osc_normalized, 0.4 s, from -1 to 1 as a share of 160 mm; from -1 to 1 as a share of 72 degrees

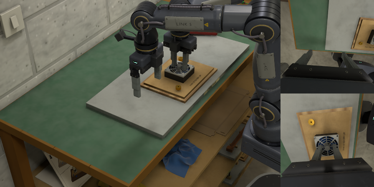R 440 194 78, 0 0 -100, -99 -16 0, 34. L 333 470 190, 0 0 -100, 17 -99 0, 100. Base. Camera -466 1275 986, 58 -56 -59, -71 -70 -4

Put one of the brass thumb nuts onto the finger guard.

[-0.016, 0.018, 0.124, -0.001, -0.001, -0.044, 0.38, 0.000, 0.000, 0.000, 0.000, 0.000, 0.000, -0.82, 0.000, 0.000, 0.000]
